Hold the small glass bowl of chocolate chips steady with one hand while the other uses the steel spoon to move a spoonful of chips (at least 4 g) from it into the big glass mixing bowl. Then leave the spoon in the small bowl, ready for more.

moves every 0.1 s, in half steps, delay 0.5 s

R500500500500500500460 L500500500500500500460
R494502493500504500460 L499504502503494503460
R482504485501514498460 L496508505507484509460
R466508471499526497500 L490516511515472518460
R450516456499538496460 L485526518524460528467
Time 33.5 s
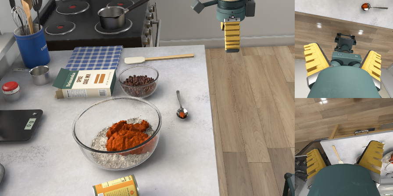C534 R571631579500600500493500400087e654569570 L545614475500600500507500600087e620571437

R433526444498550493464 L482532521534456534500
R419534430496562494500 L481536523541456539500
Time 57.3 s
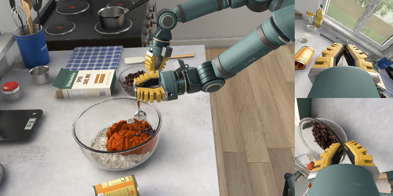C534 R492683562470593478575538554003e590624578 L484637460402500481482468593000e597587450

L508512543531500507500
L506520566530500507500
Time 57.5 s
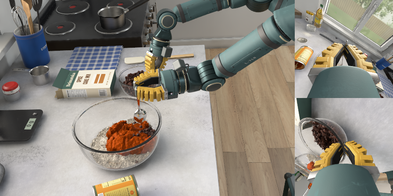C534 R492683562470593478575538554003e590624578 L484635460402500481482464592000e597586450

L503520578528500506500
L504520582524500505500e485518548
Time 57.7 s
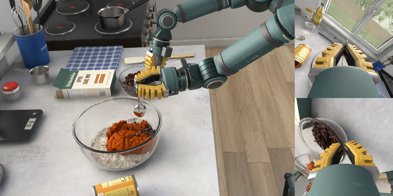C534 R492683562470593478575538554003e590624578 L485632459402500481483455588000e599585448

L504526587522500504500
L504532587522500504500
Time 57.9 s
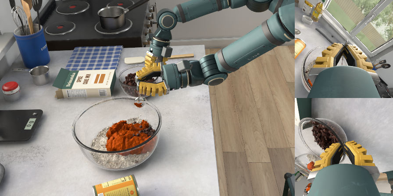C534 R492683562470593478575538554003e590624578 L486632462402500481485443581000e599584447

L503540584522500504500
L502548586520500503500
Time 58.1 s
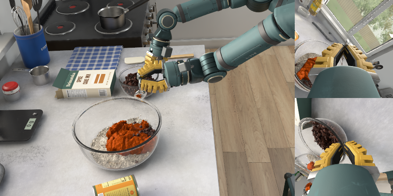C534 R492684562470593478575538554003e590624578 L486635470402500481486434574000e598586449

L502552586519500505500
L501554573518500504500
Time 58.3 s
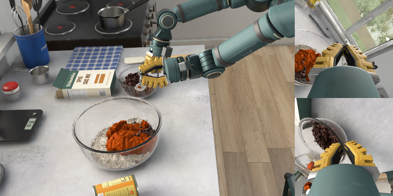C534 R492683562470593478575538554003e590624578 L487637480402500481487428568000e596588454

L498556559514500503500
L495558547512502502500
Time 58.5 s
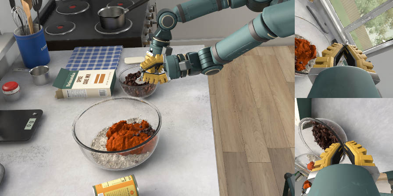C534 R492683562470593478575538554003e590624578 L487641489402500481488422561000e594591460

L494558538510502502500
L493560531510500502500
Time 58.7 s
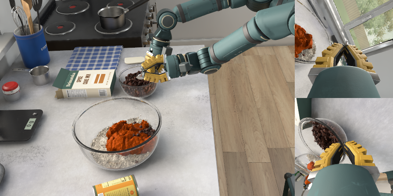C534 R492683562470593478575538554003e590624578 L487646499402500481489417555000e591596465

L493558530510500502500
L495544524508500501500
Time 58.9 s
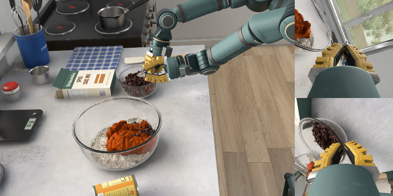C534 R492683562470593478575538554003e590624578 L487652506402500481490414550000e588601471

L496534518
L498524512504500501500
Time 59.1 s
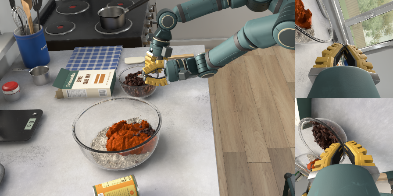C534 R492683562470593478575538554003e590624578 L487659511402500481491412546000e586607475

L498524512506502502500
L498522512
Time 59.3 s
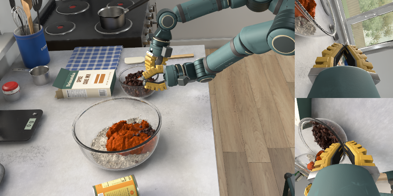C534 R492684562470593478575538554003e590624578 L486665514402500481492410543000e584612478

L498524512504500499500
L497522514506500500500
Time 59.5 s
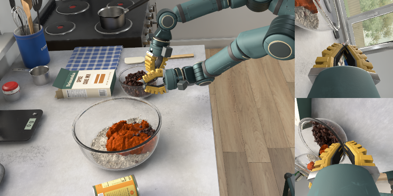C534 R492684562470593478575538554003e590624578 L486670517402500481492409540000e582617480

L498520512504500501518
L500512506502500501500
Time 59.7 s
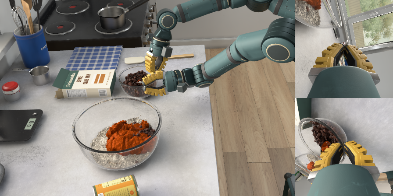C534 R492683562470593478575538554003e590624578 L485672518402500481493408539000e582620482

L499508502
hold
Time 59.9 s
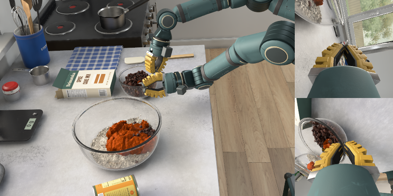C534 R492683562470593478575538554003e590624578 L485675520402500481493408538000e581622483

hold
hold
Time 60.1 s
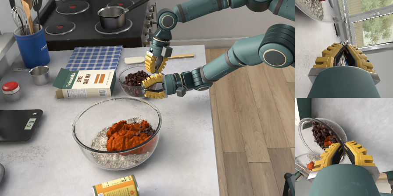C534 R492683562470593478575538554003e590624578 L485677521402500481493407535000e581625484

hold
hold
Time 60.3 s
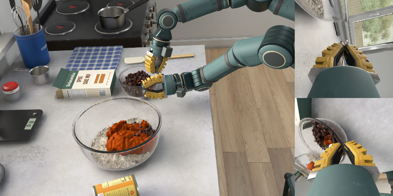C534 R492683562469593478575538554003e590624578 L485678522402499481494406535000e581626484

hold
hold
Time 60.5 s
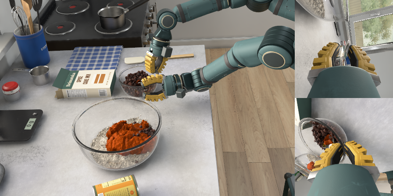C534 R492684562470593478575537554003e590624578 L485679522402500481493406535026e581627484

hold
R499502497502500501525 L514500503
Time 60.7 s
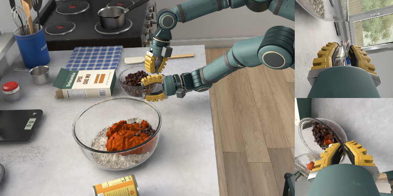C534 R492683562470593478575538554003e590624578 L485678522402500481493407535025e581627484

R500500500 L528500506500500500518
R504490501500500500500 L541500509
R507476505 L554498505
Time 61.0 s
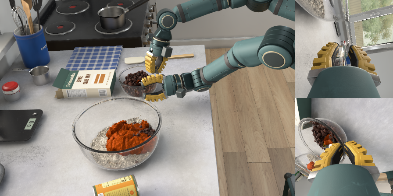C534 R492684562470593478575538554003e590624578 L485678522402500481493407535025e581627484

R514456509 L566478499
R520446514 L569458491
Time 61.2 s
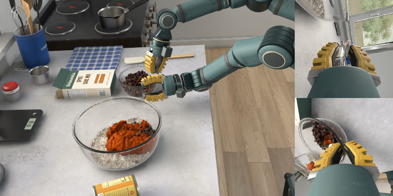C534 R492684562470593478575537554003e590624578 L485678522402500481493407535025e581627484

R528436517 L557446485
R535430519 L543444482
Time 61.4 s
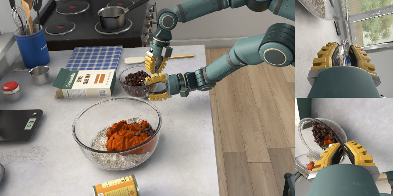C534 R492683562470593479575537554003e590624578 L489678523402500481493407535025e581625485

R539430521 L527454484
R537440520 L515468488
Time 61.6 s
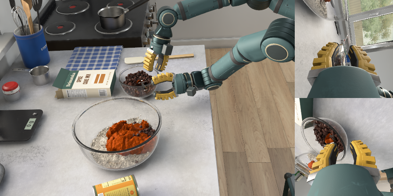C534 R493680563470593478575537554033e591623578 L495678523402500482493407535030e583621485

R529458515 L505484493
R519474511
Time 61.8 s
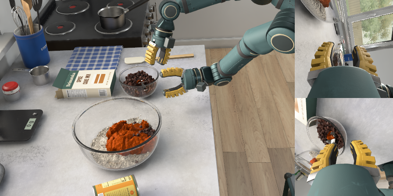C534 R495674564469593479575537554033e593619579 L503672522402500482493407535045e585614483

R509486503
hold
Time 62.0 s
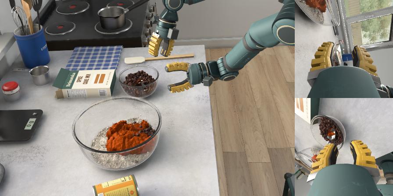C534 R500666567469593479575537554033e597613581 L507666520402500482493407535045e588607481

hold
hold
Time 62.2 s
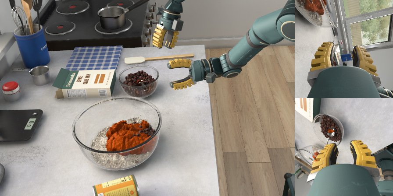C534 R503660569469593479575537554033e602608583 L508663519402500481493407535045e590604479

hold
hold
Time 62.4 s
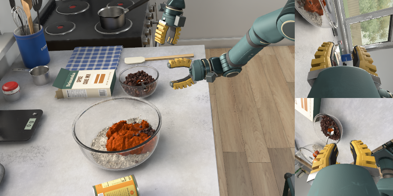C534 R505657569469593479575537554033e604605584 L508663519402500481493407535045e590603479

hold
hold
hold
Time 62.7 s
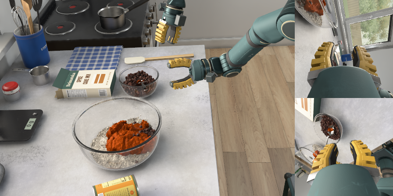C534 R505657569470593478575537554033e604605584 L508663519402500481493407535045e590603479

hold
hold
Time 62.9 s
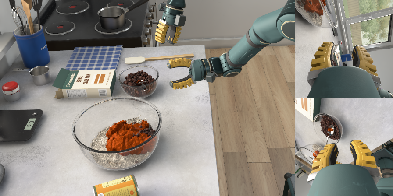C534 R505657569470593478575537554033e604605584 L508663519402500481493407535045e590603479

hold
hold
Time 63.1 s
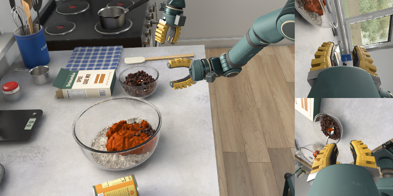C534 R505657569470593478575537554033e604605584 L508663519402500481493407535045e590603479

hold
hold
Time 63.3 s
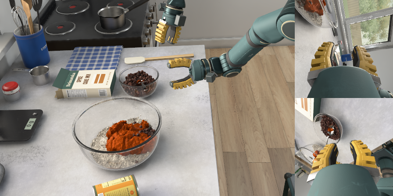C534 R505657569470593478575537554033e604605584 L508663519402500481493407535045e590603479

hold
hold
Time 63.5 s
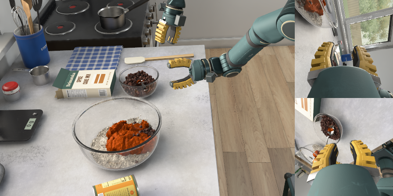C534 R505657569470593478575537554033e604605584 L508663519402500481493407535045e590603479

hold
hold
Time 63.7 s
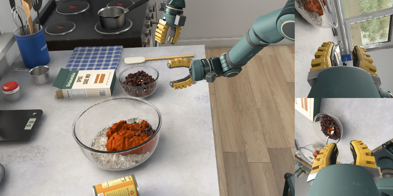C534 R505657569470593478575537554033e604605584 L508663519402500481493407535045e590603479

done
